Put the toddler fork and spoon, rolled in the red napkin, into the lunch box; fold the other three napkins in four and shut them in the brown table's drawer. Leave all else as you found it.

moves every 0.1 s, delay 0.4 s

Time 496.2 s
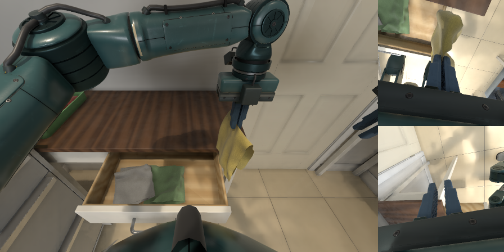C542 R603562316500596527499527404014e634538239 L530564321500600493600500500002e457516308 E500542

hold
hold
hold
hold
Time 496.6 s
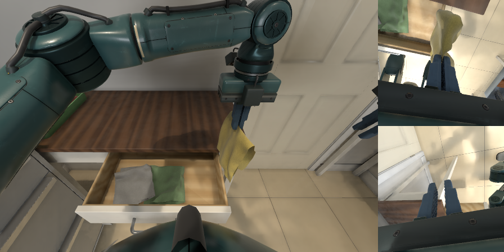C542 R603562316500596527499527404014e635538239 L530564320500600493600500500002e457517308 E500542

hold
hold
hold
hold
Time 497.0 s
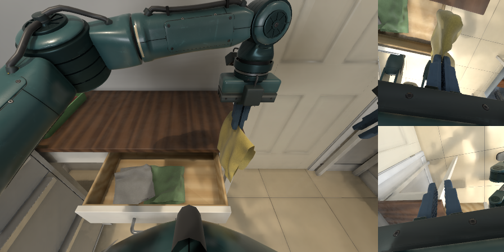C542 R603562316500596527499527404014e635538239 L530564320500600493600500500002e457517308 E500542

hold
hold
hold
hold
